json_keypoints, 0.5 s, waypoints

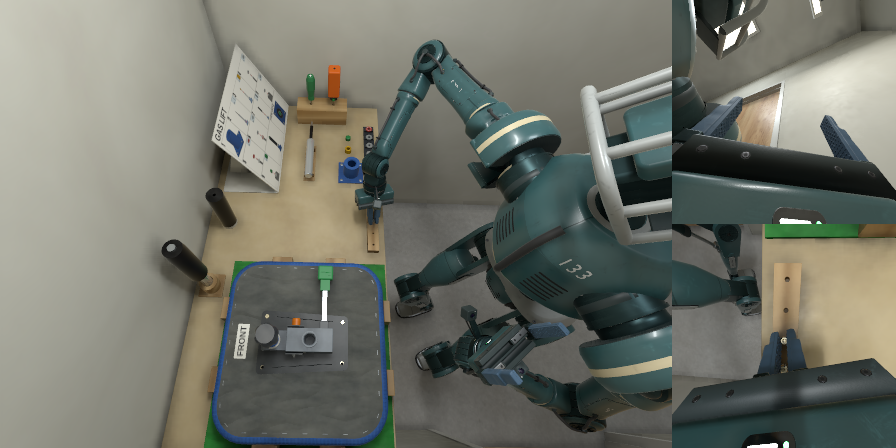R 270 -319 34, 3 35 -94, 100 -7 1, 10. L 226 156 421, -6 11 99, 95 31 2, 110. Base. Camera 559 105 964, -16 -43 -89, -95 30 3
{"right": {"points": [265.7, -360.5, 146.2, 254.8, -317.5, 33.7, 284.4, -319.6, 34.0]}, "left": {"points": [233.2, 143.7, 301.6, 287.8, 176.8, 422.3, 164.4, 136.0, 419.2]}, "base": [0.0, 0.0, 0.000]}

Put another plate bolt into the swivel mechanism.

{"right": {"points": [304.9, -264.4, 232.9, 311.8, -221.3, 120.7, 330.2, -229.2, 120.6]}}
